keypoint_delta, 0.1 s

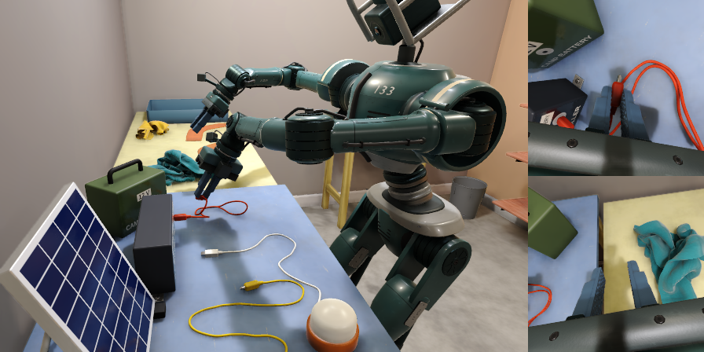R -212 305 1134, -63 74 -24, -35 0 93, 30. L -156 418 879, -50 86 -9, 78 49 40, 13. Base. Camera 490, 1 38 92, 100 -2 0

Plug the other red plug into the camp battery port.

R500500500 L480509482450469492480479493
